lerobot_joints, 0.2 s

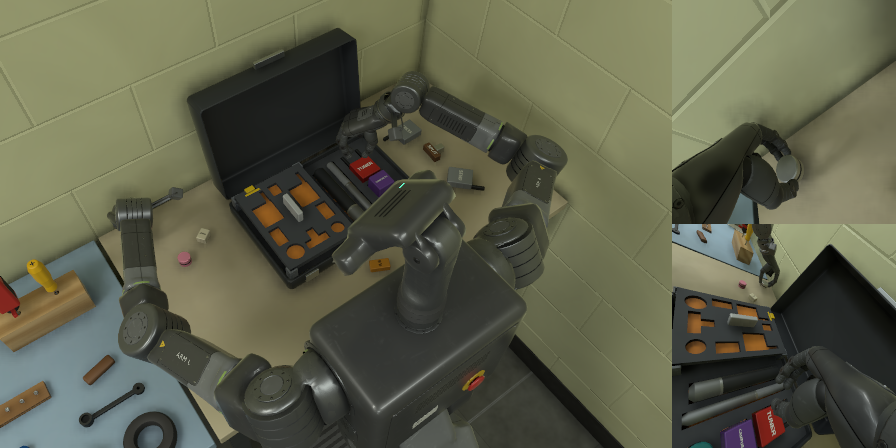R joints 52 58 -44 95 82 -67 -19, 505 -288 152, 0 0 -100, 70 71 0, 20, tips 15 29 124, 23 65 125, 6 64 125, -10 40 66, -21 39 59. L joints 64 20 -60 45 43 -52 26, 693 214 34, 0 0 -100, -100 0 0, 33, tips 15 -23 124, 24 -70 125, 7 -71 125, -10 -40 61, -21 -40 56. Torso joints 353. Base. Camera -258 328 1268, 46 -33 -82, -59 -81 0
{"right_j1.pos": 51.6, "right_j2.pos": 57.6, "right_j3.pos": -44.1, "right_j4.pos": 95.3, "right_j5.pos": 82.5, "right_j6.pos": -67.2, "right_j7.pos": -18.9, "right_grip.pos": 21, "right_thumb_x.pos": 14.9, "right_thumb_y.pos": 29.5, "right_thumb_z.pos": 124.2, "right_index_x.pos": 23.3, "right_index_y.pos": 64.6, "right_index_z.pos": 125.0, "right_middle_x.pos": 6.2, "right_middle_y.pos": 64.1, "right_middle_z.pos": 125.0, "right_ring_x.pos": -9.8, "right_ring_y.pos": 40.0, "right_ring_z.pos": 66.0, "right_little_x.pos": -21.5, "right_little_y.pos": 39.0, "right_little_z.pos": 59.5, "left_j1.pos": 63.7, "left_j2.pos": 19.7, "left_j3.pos": -59.7, "left_j4.pos": 45.5, "left_j5.pos": 42.8, "left_j6.pos": -51.7, "left_j7.pos": 25.8, "left_grip.pos": 34, "left_thumb_x.pos": 15.1, "left_thumb_y.pos": -22.5, "left_thumb_z.pos": 123.9, "left_index_x.pos": 23.5, "left_index_y.pos": -70.2, "left_index_z.pos": 124.9, "left_middle_x.pos": 6.5, "left_middle_y.pos": -70.6, "left_middle_z.pos": 124.6, "left_ring_x.pos": -9.8, "left_ring_y.pos": -40.4, "left_ring_z.pos": 61.4, "left_little_x.pos": -20.8, "left_little_y.pos": -39.6, "left_little_z.pos": 55.8, "t1.pos": 352.7, "forward.pos": 0.0, "left.pos": 0.0, "turn_left.pos": 0.0}

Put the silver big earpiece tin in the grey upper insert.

{"right_j1.pos": 51.5, "right_j2.pos": 57.7, "right_j3.pos": -44.1, "right_j4.pos": 95.4, "right_j5.pos": 82.5, "right_j6.pos": -67.2, "right_j7.pos": -18.8, "right_grip.pos": 21, "right_thumb_x.pos": 15.1, "right_thumb_y.pos": 29.8, "right_thumb_z.pos": 124.2, "right_index_x.pos": 23.3, "right_index_y.pos": 64.6, "right_index_z.pos": 125.0, "right_middle_x.pos": 6.2, "right_middle_y.pos": 64.2, "right_middle_z.pos": 125.0, "right_ring_x.pos": -9.9, "right_ring_y.pos": 40.0, "right_ring_z.pos": 65.8, "right_little_x.pos": -21.3, "right_little_y.pos": 39.0, "right_little_z.pos": 59.6, "left_j1.pos": 63.5, "left_j2.pos": 23.5, "left_j3.pos": -59.5, "left_j4.pos": 58.3, "left_j5.pos": 40.5, "left_j6.pos": -59.5, "left_j7.pos": 32.3, "left_grip.pos": 19, "left_thumb_x.pos": 16.9, "left_thumb_y.pos": -40.6, "left_thumb_z.pos": 119.5, "left_index_x.pos": 22.4, "left_index_y.pos": -60.3, "left_index_z.pos": 122.8, "left_middle_x.pos": 6.3, "left_middle_y.pos": -61.7, "left_middle_z.pos": 121.6, "left_ring_x.pos": -9.8, "left_ring_y.pos": -40.4, "left_ring_z.pos": 58.4, "left_little_x.pos": -20.9, "left_little_y.pos": -39.3, "left_little_z.pos": 54.4, "t1.pos": 352.7, "forward.pos": 0.1, "left.pos": 0.0, "turn_left.pos": 0.0}
